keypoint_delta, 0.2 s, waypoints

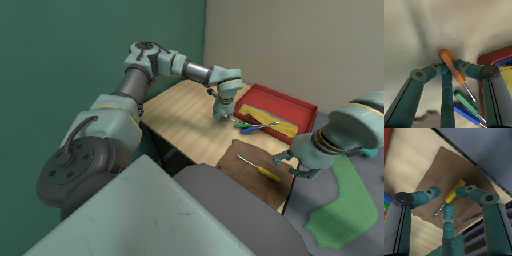R 306 393 176, 4 99 12, -56 12 -82, 31, tips 0 -24 147, 20 11 147, -20 12 147. L 146 452 440, 12 96 27, 37 -29 88, 7, tips 0 19 146, 5 -5 147, -6 -5 147. Base. Camera 479, 0 77 64, 100 0 0

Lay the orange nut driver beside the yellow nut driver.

R525495495494499513492501505t500500500i501500500m500500500 L489496504499502496502500504t500487495i484511488m515511489 B500500500
